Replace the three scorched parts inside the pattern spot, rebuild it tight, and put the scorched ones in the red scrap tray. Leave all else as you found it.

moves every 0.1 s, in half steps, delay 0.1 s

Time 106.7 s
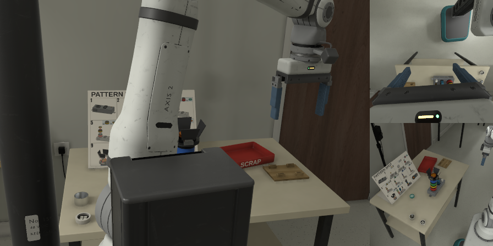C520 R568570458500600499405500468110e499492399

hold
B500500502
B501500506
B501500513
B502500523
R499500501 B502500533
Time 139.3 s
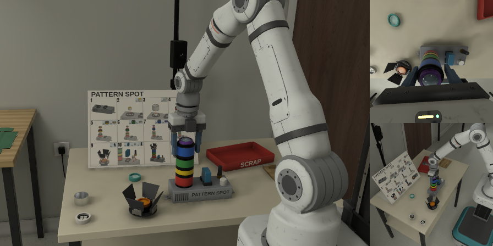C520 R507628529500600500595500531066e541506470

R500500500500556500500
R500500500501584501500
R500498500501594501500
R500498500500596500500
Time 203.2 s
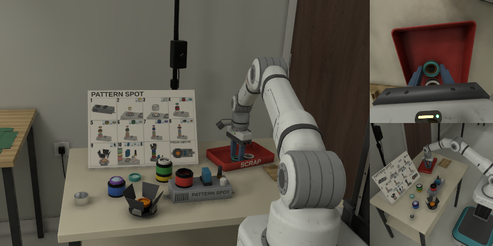C520 R559664598500600500456500590043e563558518

hold
hold
hold
hold
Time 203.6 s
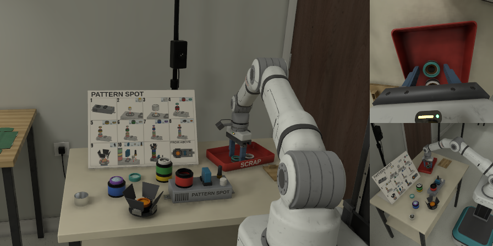C520 R559665598500600500456500590062e563558518

R500494500
R500472500
R500444500
R497420497501504501500
R489408495500506500500
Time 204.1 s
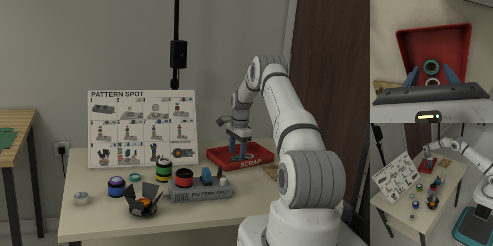C520 R559657598500600500456500590062e563552516

R461410483500510500500
R431420471499512501500
R404438459499512501500
R391456452500510500500
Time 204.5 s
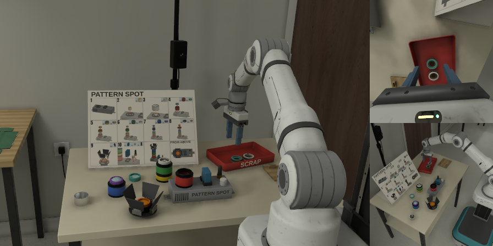C520 R550640594500600500463500593062e557540509

R381472448500506500500
R378482445500504500500
R378490445499504501500
R377498447
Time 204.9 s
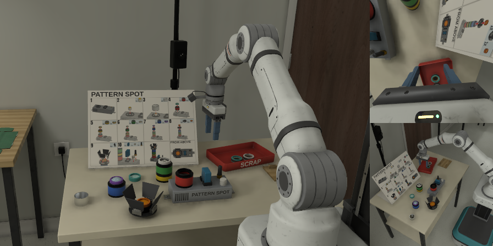C520 R526634583500600500467500595062e545533502

R377504447500502500500
R378510445500502500500
R378514445
R380520447499502501500
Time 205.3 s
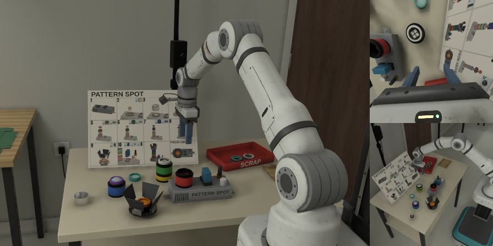C520 R501635571500600500469500595062e533532496

R381528448499504501500
R383536449500506500500
R387546451500508500500
R397556455500510500500
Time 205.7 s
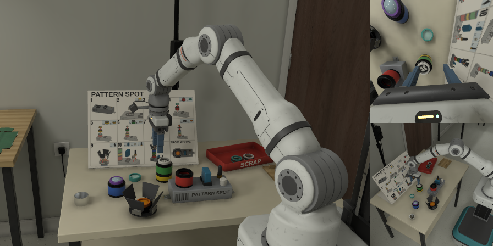C520 R476642560500600500472500596062e519538493

R426566468499512501500
R456570480499512501500
R481560491
R494544497501502501500
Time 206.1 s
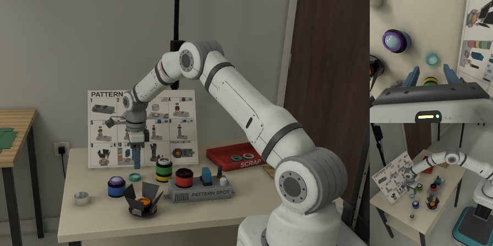C520 R463655554500600499480501598062e511547493

R501524501
hold
R501500501
hold
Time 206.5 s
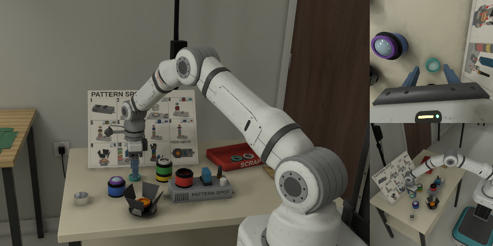C520 R463660554500600500480500598062e511549494

R500502500
R500508506
R500518508
R500524508
R500524503
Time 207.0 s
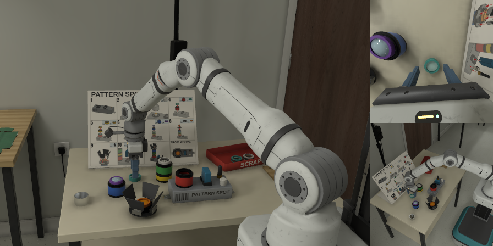C520 R463662555500600500480500598062e510552495

R500514500
hold
hold
R500500500
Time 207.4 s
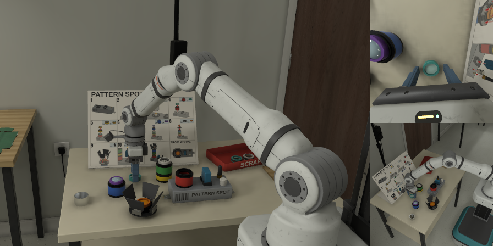C520 R463665555500600500480500598062e510553496

R500500500500500500479
hold
hold
hold
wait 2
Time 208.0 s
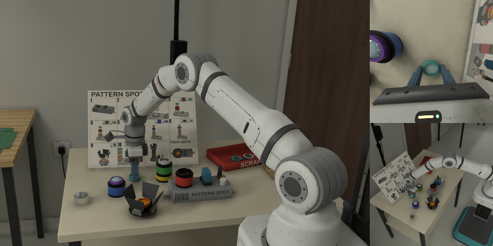C520 R463665555500600500480500598044e510553496

R500496500500502500500
R503474500500504500500
R507448496500510500500
R524424487500522500500
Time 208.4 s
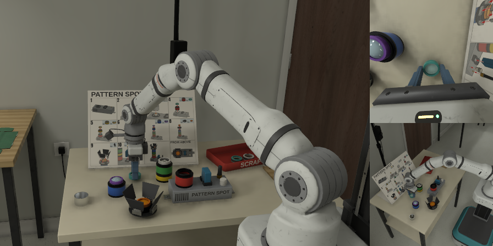C520 R463660555500600500483500599043e511549495

R542414473500534500500
R560414463500540500500
R571422454499544499500
R581434450499546499500
